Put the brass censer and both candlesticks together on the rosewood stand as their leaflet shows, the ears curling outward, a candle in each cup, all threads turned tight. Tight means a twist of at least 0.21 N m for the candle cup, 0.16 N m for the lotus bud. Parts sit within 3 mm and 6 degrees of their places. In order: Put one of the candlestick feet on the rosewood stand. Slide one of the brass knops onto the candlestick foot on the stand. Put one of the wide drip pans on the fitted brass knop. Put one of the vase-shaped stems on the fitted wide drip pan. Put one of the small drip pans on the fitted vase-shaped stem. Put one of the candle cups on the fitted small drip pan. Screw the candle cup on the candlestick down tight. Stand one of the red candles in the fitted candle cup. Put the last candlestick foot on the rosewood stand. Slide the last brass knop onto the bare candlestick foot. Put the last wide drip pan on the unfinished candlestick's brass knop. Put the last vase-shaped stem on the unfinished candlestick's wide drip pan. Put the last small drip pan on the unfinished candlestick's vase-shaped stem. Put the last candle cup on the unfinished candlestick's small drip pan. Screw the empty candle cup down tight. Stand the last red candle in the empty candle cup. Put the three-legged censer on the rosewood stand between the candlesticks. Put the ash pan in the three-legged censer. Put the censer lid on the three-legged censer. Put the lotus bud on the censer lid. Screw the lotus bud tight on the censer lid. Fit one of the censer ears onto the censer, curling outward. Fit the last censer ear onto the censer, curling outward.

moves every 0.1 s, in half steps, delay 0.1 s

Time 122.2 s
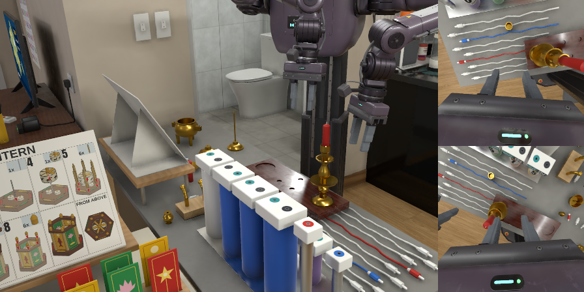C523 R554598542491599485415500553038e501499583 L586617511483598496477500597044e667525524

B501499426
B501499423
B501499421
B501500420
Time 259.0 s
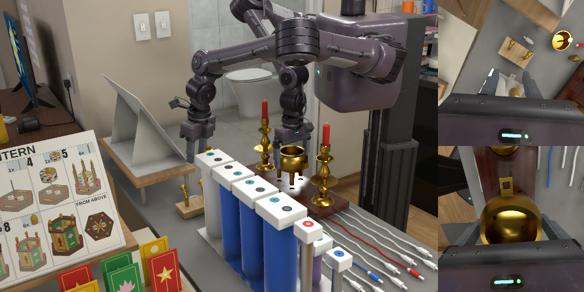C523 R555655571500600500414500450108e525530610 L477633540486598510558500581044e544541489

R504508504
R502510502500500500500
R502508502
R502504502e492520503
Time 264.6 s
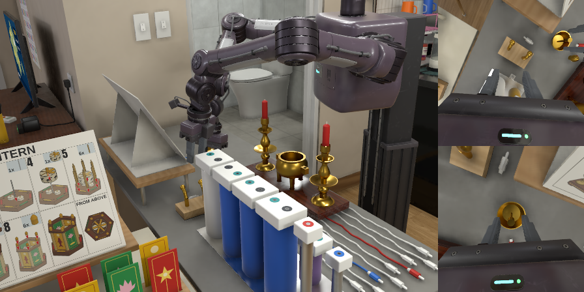C523 R486666589490599486419500558040e516555656 L477633540486598510558500581044e544541489

R502502502
hold
R502498500
hold
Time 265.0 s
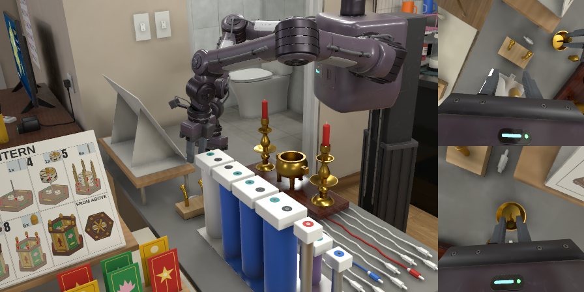C523 R486668589490599486419500558013e516556655 L478632540486598510558500581044e544541489

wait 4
R502496500
hold
hold
hold
R504476500
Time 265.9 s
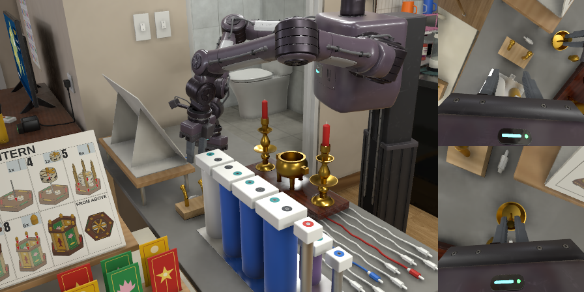C523 R486668589490599486419500558013e516556655 L477632540486598510558500581044e544541489

R506452498498506502500
R516434495500522502500
R530426494500538500500
R545428488500560498500
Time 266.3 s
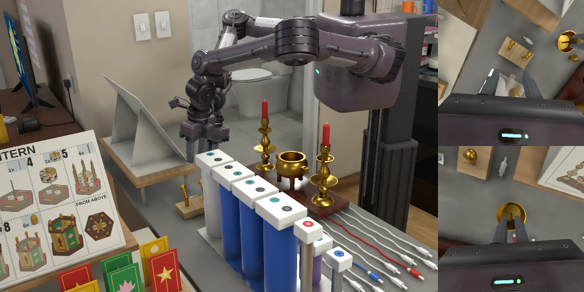C523 R488657588488598487426499567013e517551658 L477632540486598510558500581044e544541489

R557436485500578500500e499480484
R565440483500586500500e496480470
R569440482500592500500e495478458
R569442482500592500500e494478452
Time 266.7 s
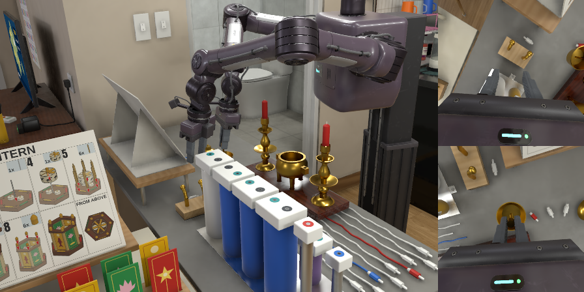C523 R500643585483598496476500597013e517546656 L478633540486598510558500581044e544540489

R571444482500592500500e503446438
R575450482500592498500e518414424
R579456482500594498500e534402419
R583464479500594498500e534426427
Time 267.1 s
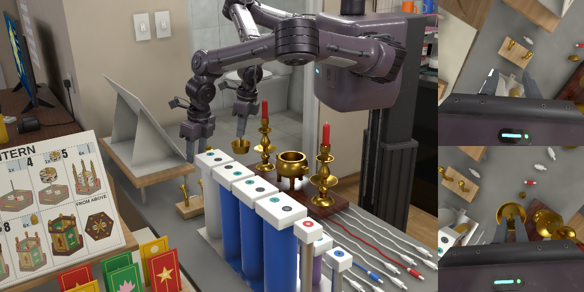C523 R515632581484598507545500589013e519534644 L477633540486598510558500581044e544541489

R587472479500594498500e527454438
R589482479500594498500e514482447
R591490479500596498500e512492451
R594496476500594498500e503508458
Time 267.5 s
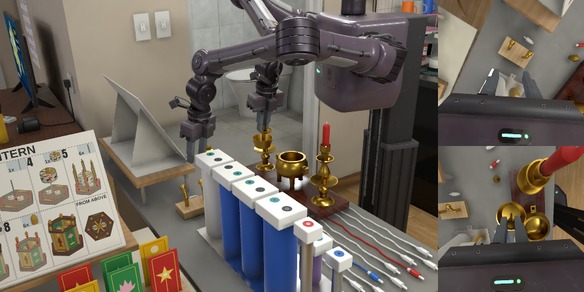C523 R534626577493598516593500538013e525522630 L478632540486598510558500581044e544541489

R592498475500590500500e489526467
R579502480500576498500e486532475
R559504485500558498500
R537514491500536500500
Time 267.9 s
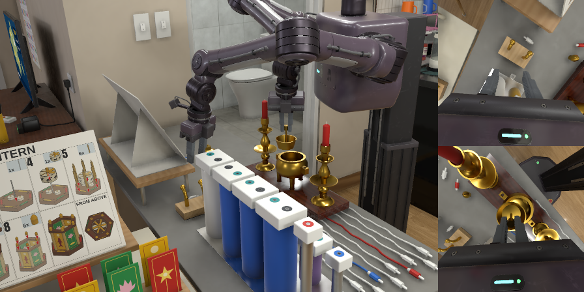C523 R552627572504598517597500477013e524526623 L478632540486598510558500581044e544541489

R520522494500518500500
R508516499
R504506502
hold
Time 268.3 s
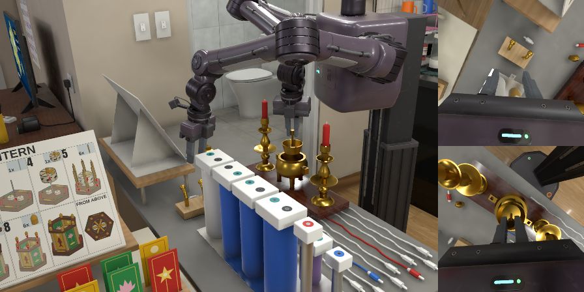C523 R555630571506598517594500465013e522530620 L477633540486598510558500581044e544541489

hold
R502496502500502500500
hold
R500504502
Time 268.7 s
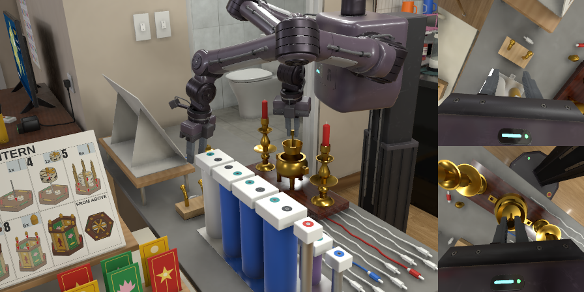C523 R556630571507598517593500464013e522530620 L478632540486598510558500581044e544541489

R500514502
R500520502
R500522504
R502528502
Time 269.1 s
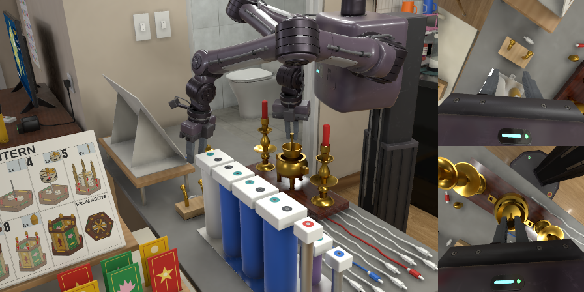C523 R555634571507598517593500464013e522532619 L478632540486598510558500581044e544541489

R502540502
R502550502
R502554502e495528482
R502548502e497522484
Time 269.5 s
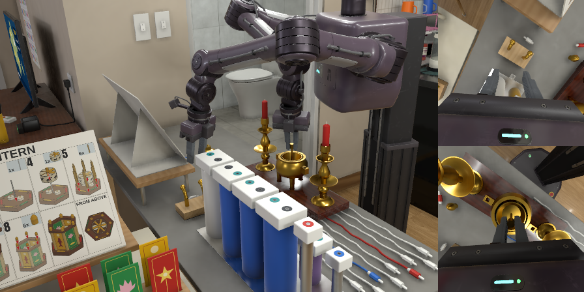C523 R555644571507598517593500464013e520537616 L478632540486598510558500581044e544541489

R502534502
R502518502
R502506502
hold
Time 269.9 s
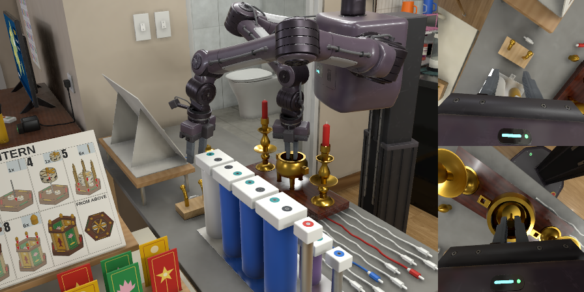C523 R555651571507598517593500464013e520542613 L478633540486598510558500581044e544541489

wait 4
R502498504
hold
hold
hold
R502500502500500500517
hold
hold
hold
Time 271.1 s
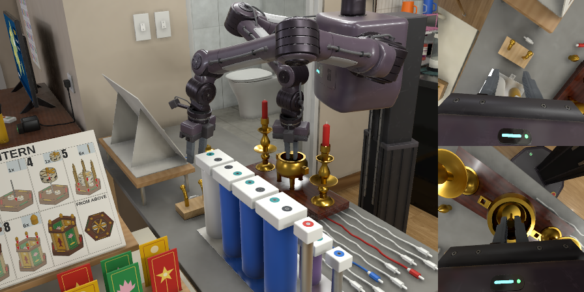C523 R555651571507598517593500464013e520542613 L478632540486598510558500581044e544541489

hold
hold
hold
hold
R500476502
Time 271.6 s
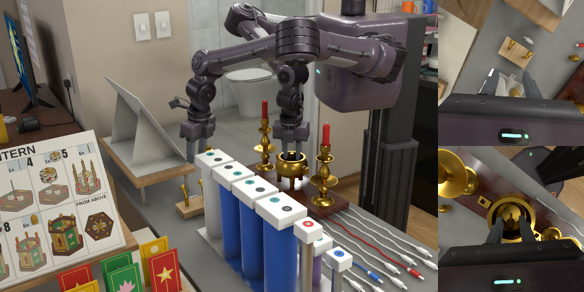C523 R555651571507598517593500464030e520542613 L478633540486598510558500581044e544541489

R500452502498500500516
R492442505
R481444508
R465458509
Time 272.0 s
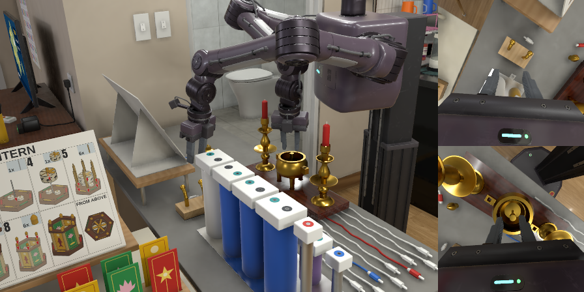C523 R554641572507598516593500464030e520537617 L478632540486598510558500581044e544541489

R445476512498500502500e501476540
R423490518e500480546
R410496523496500502500e498490550
R402500530496500502500e496496552
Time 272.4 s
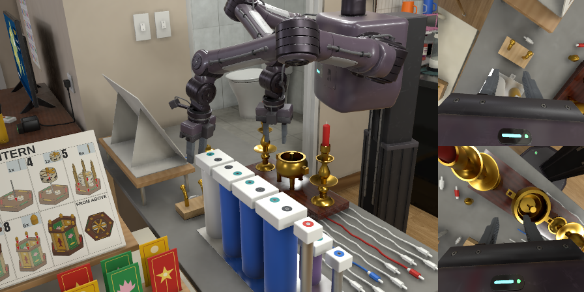C523 R539636574506599515593500464046e520532626 L478633540486598510558500581044e544541489

R401504538496500502500e498498550
R406508550494500502500e501500556
R415512561494500502500
R428518576496500502500
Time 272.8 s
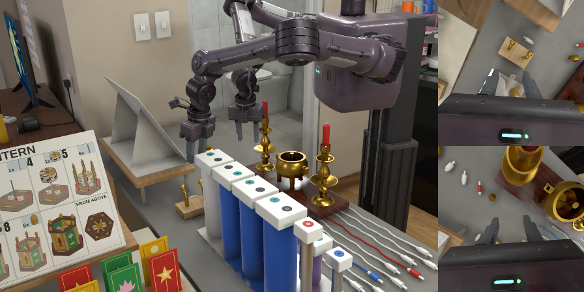C523 R518638583505599511593499464046e520531638 L477633540486598510558500581044e544541489

R439522585496500502500
R451526592496500504500
R460526596496500504500e509542592
R462526597496500502500e516550597
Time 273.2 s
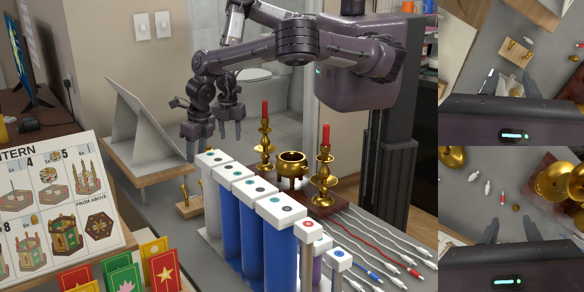C523 R504643602503600508594500465046e521533655 L477632540486598510558500581044e544541489

R460528598496500502500e523548584
R462528597496500502500e528544576
R462528595496500502500e530544568
R462526595e531542560
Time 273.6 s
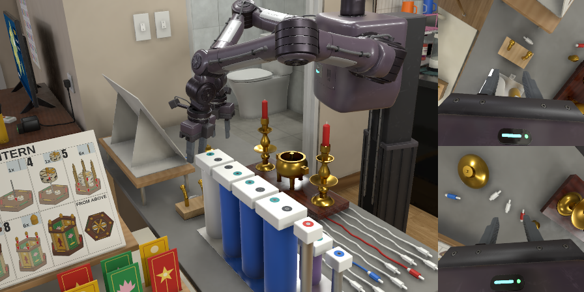C523 R495650624502600504594499465046e526544675 L477632540486598510558500581044e544541489

R462526595496500502500e530540548
R463526591496500502500e529534542
R467526585498500502500
R473528566498500502500
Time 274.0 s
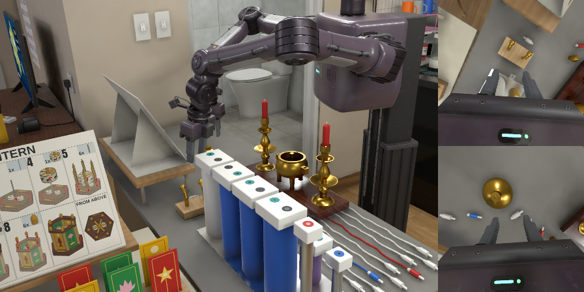C523 R486656644501600501594499465046e534552688 L477632540486598510558500581044e544541489

R480532546498500502500e507528511
R490536527
R497534512
R500520502
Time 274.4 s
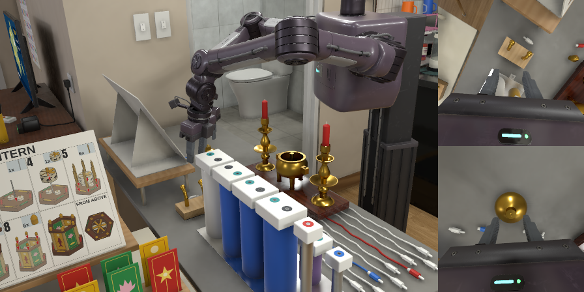C523 R482664654501600500594499465046e536558691 L477632540486598510558500581044e544541489

hold
hold
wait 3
R502498496
R502496494
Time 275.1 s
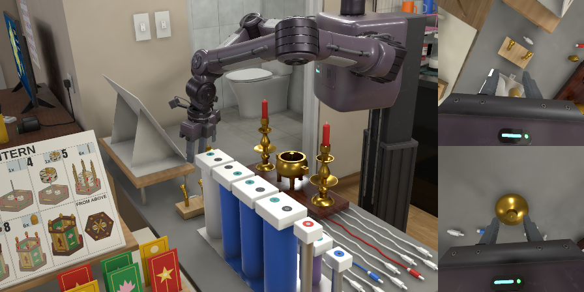C523 R482666654500600500594500465046e536559690 L477632540486598510558500581044e544541489

hold
hold
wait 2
R504502498
R504516498
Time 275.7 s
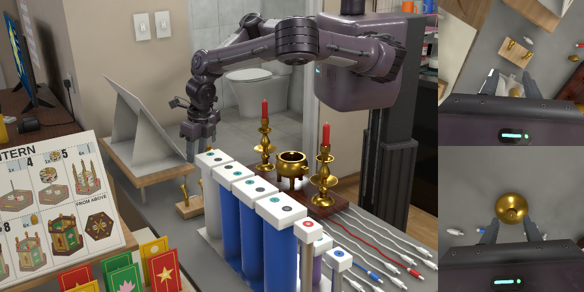C523 R482665653500600500594500465046e535559690 L477632540486598510558500581044e544541489

R504530498
R502534498
R502530498500500502460
R502520500500500502460
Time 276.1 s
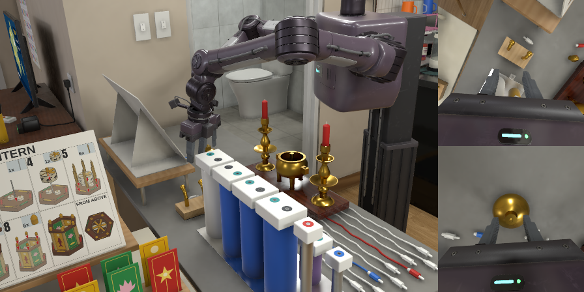C523 R482671653500600500594500465046e534561689 L477632540486598510558500581044e544541489

R504508500500500500460
hold
R502498498500500500467
hold
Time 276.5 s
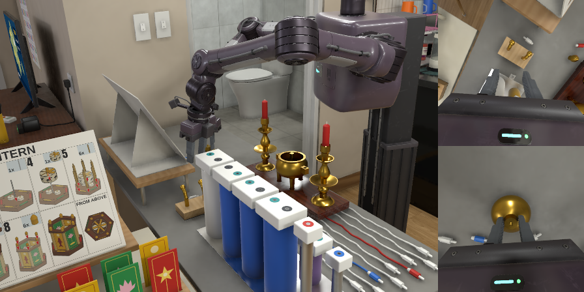C523 R482674653500600500594500465027e534563688 L477632540486598510558500581044e544541489

hold
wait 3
R502476498
R504454494
R509438481
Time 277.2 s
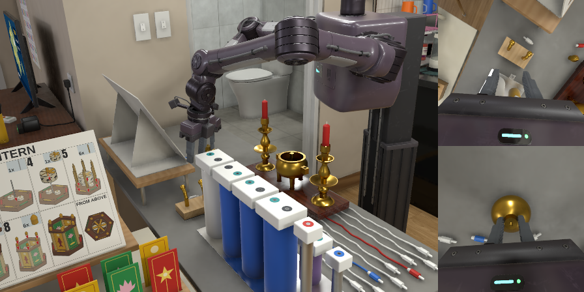C523 R482673653500600500594500465027e534562689 L477633540486598510558500581044e544541489

R517434466
R524442450e496476494
R529454435e487480485
R536458423e480484478
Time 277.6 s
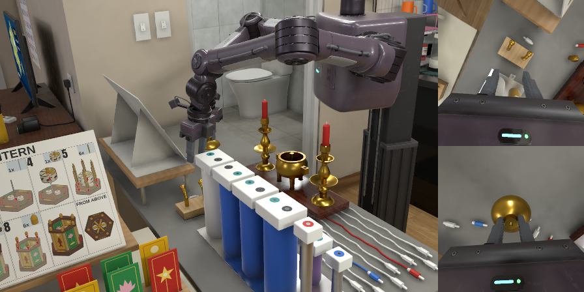C523 R485660646500600500594500465027e536557690 L478632540486598510558500581044e544541489

R537456411e476488474
R541456408e471484466
R543456408e469480460
R541456408e466482453
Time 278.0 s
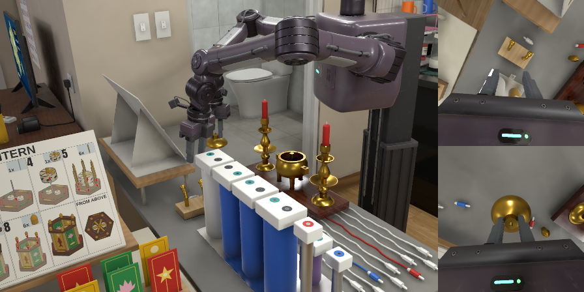C523 R493652628500600500594500465027e531554685 L477632540486598510558500581044e544541489

R541456408e465472445
R541456408e467462436
R541456408e470454430
R543456408e474454426
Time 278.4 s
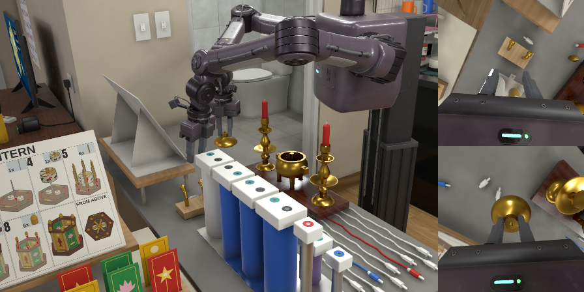C523 R502643608500600500594500465027e524548674 L477633540486598510558500581044e544541489

R545458412e478464426
R553460415e484466429
R562464421e492462426
R575470432e495470434
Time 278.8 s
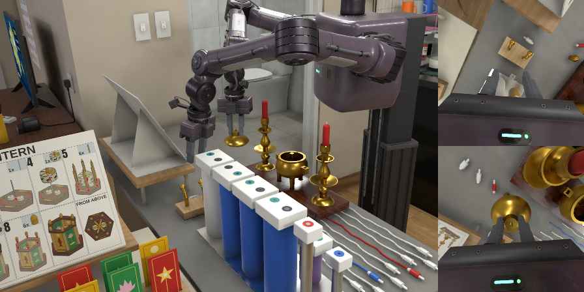C523 R512634589500600500594500465027e520539657 L477633540486598510558500581044e544541489

R588478443e494486444
R597484456e494494448
R602490468e496498450
R600494476e498500450
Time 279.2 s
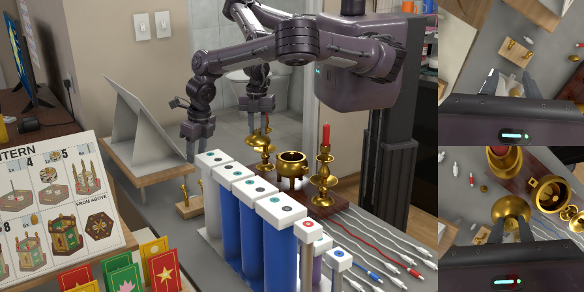C523 R530630576500600500594500465027e519534644 L478632540486598510558500581044e544541489

R597498480e498502446
R581500485e498502454
R559504489e501504462
R536514495
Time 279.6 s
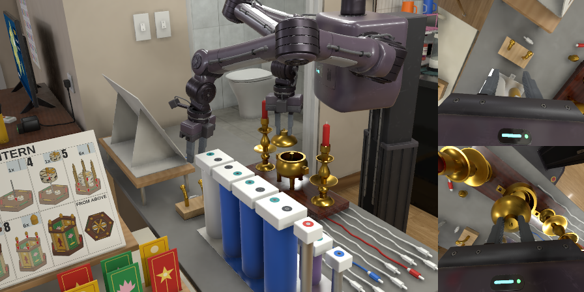C523 R550630571500600500594500465027e519534632 L478632540486598510558500581044e544541489

R518520499
R508514501
hold
hold
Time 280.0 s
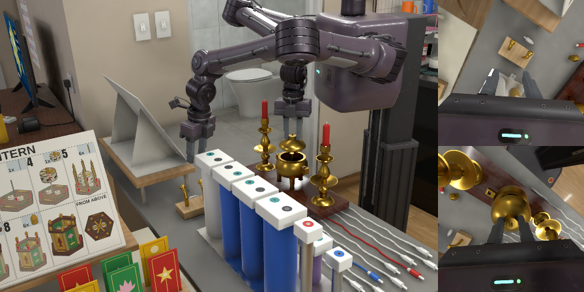C523 R555633570500600500594500465027e518536627 L477633540486598510558500581044e544541489

hold
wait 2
R502498504
hold
hold
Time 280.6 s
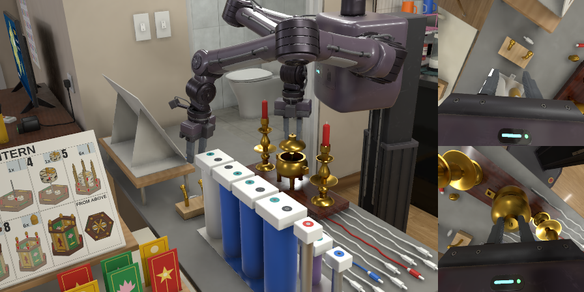C523 R555634571500600500594500465027e518536627 L477633540486598510558500581044e544541489

hold
R500500502
R498502502
R500506502
R502512502
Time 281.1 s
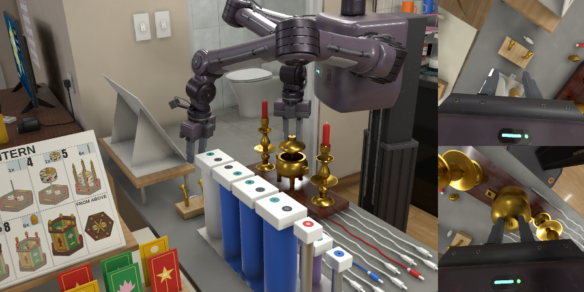C523 R555634571500600500594500465027e518537628 L478632540486598510558500581044e544541489

R502516502
R502516502
R502518502
R502518502
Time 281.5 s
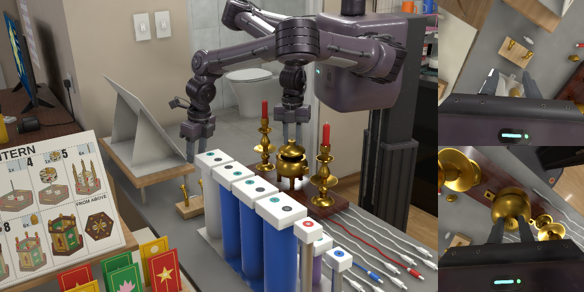C523 R555639571500600500594500465027e517539626 L478633540486598510558500581044e544541489

R502516502
R502512502
R502508500
R502504502
